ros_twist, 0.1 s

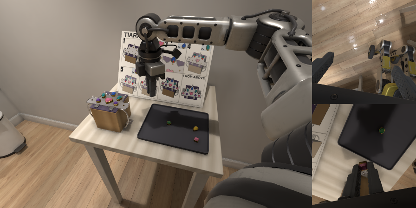R 453 -312 894, 0 0 -100, -97 22 0, 14. L 259 362 1090, 0 0 -100, 0 -100 0, 110. Base. Head -39 39. Camera 106 -54 1189, 60 -49 -63, -63 -78 0

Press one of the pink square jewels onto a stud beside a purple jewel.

right_twist: {linear: {x: 0.056, y: 0.216, z: 0.041}, angular: {x: -0.02, y: 0.01, z: -1.55}}
right_gripper: {position: 0.007}
left_twist: {linear: {x: 0.000, y: 0.000, z: 0.000}, angular: {x: 0.00, y: 0.00, z: 0.00}}
left_gripper: {position: 0.110}
cmd_vel: {linear: {x: 0.000, y: 0.000}, angular: {z: 0.00}}
head: {pan: 0.00, tilt: 0.00}
